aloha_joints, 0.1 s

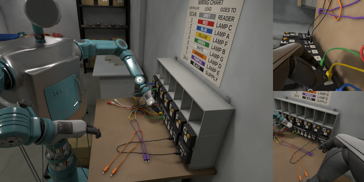R joints 69 83 -64 129 111 -46 10, 362 -199 295, -24 46 -85, 82 57 8, 96, tips 15 -12 123, 21 106 124, 4 106 125. L joints 84 73 -121 100 144 8 -113, 499 382 78, 57 26 -78, -47 88 -5, 4, tips 17 -34 124, 16 -61 126, 7 -45 63. Torso joints 356. Base. Camera 683 -537 692, -30 84 -46, 93 36 3
[1.466, 1.273, -2.112, 1.753, 2.519, 0.142, -1.964, 0.04, 0.017, -0.034, 0.124, 0.016, -0.061, 0.126, 0.007, -0.045, 0.063, 1.198, 1.444, -1.117, 2.246, 1.941, -0.799, 0.180, 1.00, 0.015, -0.012, 0.123, 0.021, 0.106, 0.124, 0.004, 0.106, 0.125, 0.356, 0.000, 0.000, 0.000]

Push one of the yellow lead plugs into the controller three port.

[1.493, 1.428, -2.067, 1.927, 2.466, 0.098, -1.950, 0.14, 0.016, -0.027, 0.124, 0.015, -0.067, 0.126, 0.007, -0.044, 0.067, 1.198, 1.444, -1.117, 2.246, 1.941, -0.798, 0.180, 1.00, 0.015, -0.012, 0.123, 0.021, 0.106, 0.124, 0.004, 0.106, 0.125, 0.356, 0.000, 0.000, 0.000]
